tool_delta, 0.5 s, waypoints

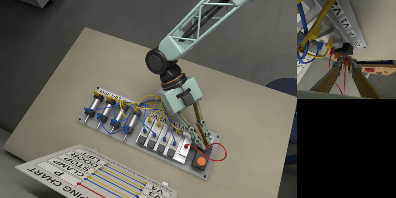R 145 749 128, 42 56 -71, 86 1 51, 12. Camera 839, -7 92 37, 100 8 0

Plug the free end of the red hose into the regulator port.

R514500509500501500488
